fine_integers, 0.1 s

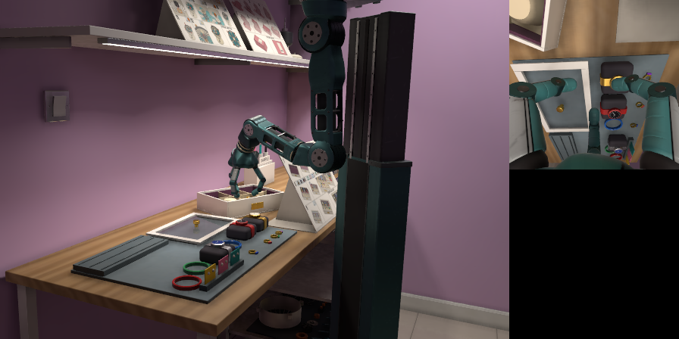R 211 -258 120, 0 -1 -100, -20 98 -1, 59, tips 0 -38 144, 32 19 144, -33 19 144. Base. Camera 783 1263 489, -37 -91 -17, -93 37 2
21082,-25838,12035,3197,-31243,100,5882,0,-3775,14411,3243,1873,14416,-3284,1896,14425,0,0,0

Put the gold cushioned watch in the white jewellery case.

19194,-22826,10731,4295,-31185,-58,5866,0,-3736,14330,3249,1925,14425,-3298,1854,14433,1,0,1
